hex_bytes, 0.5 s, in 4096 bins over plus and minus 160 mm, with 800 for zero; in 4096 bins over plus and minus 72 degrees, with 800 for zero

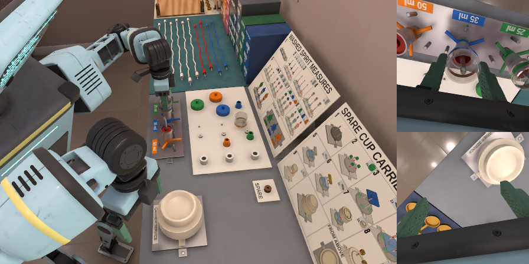R -138 517 279, 0 100 0, 41 0 91, 110. L -149 637 782, 0 100 0, -9 0 100, 48. Base. Camera 755, -3 71 70, 100 4 0

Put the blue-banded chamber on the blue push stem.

8008008008008008000008048048198008008006FA800800800
